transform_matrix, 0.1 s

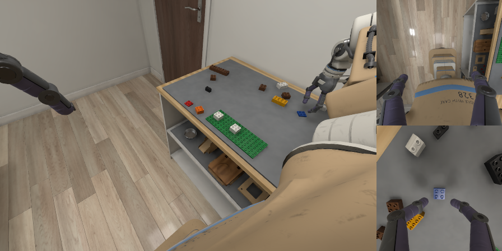R 174 -784 65, 0 0 -100, -69 72 0, 45, tips 0 -31 146, 0 31 146. L 279 51 399, 0 0 -100, 0 -100 0, 126, tips 0 75 146, 0 -74 147. Base. Head -38 48. Camera 87 -53 511, 53 -41 -74, -62 -79 0
right matrix: -0.722 -0.692 0.000 0.174 -0.692 0.722 -0.002 -0.784 0.001 -0.001 -1.000 0.065; gripper: 0.045; thumb: 0.000 -0.031 0.146; index: 0.000 0.031 0.146
left matrix: 1.000 0.000 -0.002 0.279 0.000 -1.000 0.002 0.051 -0.002 -0.002 -1.000 0.399; gripper: 0.126; thumb: 0.000 0.075 0.146; index: 0.000 -0.074 0.147
base: 0.000 0.000 0.000
head: -0.663 0.836

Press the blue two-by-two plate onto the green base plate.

right matrix: -0.722 -0.692 0.000 0.173 -0.692 0.722 -0.001 -0.783 0.001 -0.001 -1.000 0.061; gripper: 0.040; thumb: 0.000 -0.026 0.146; index: 0.000 0.027 0.146
